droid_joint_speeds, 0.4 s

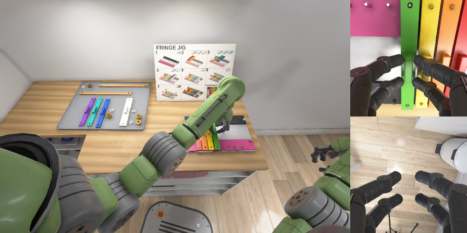R joints 40 -6 86 36 112 157 47, 423 -485 94, 0 0 -100, 91 42 0, 18, tips 18 -17 147, 18 17 146, -18 17 146, -18 -17 146. L joints -32 13 70 23 50 -134 7, 515 -79 53, 0 0 -100, -25 97 0, 11, tips 18 14 146, 18 -14 147, -18 -14 147, -18 13 147. Torso joints 619. Base. Camera 105 15 657, 58 14 -81, 24 -97 0

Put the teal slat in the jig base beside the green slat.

[0.00, 0.00, 0.00, 0.00, 0.00, 0.00, 0.00, 0.86, 0.000, 0.000, 0.000, 0.000, 0.000, 0.000, 0.000, 0.000, 0.000, 0.000, 0.000, 0.000, 0.06, -0.04, 0.26, -0.11, 0.15, -0.21, 0.09, 0.85, 0.000, 0.009, -0.001, 0.000, -0.007, 0.002, 0.000, -0.007, 0.000, 0.000, 0.007, 0.002, 0.000, 0.000, 0.000, 0.000]
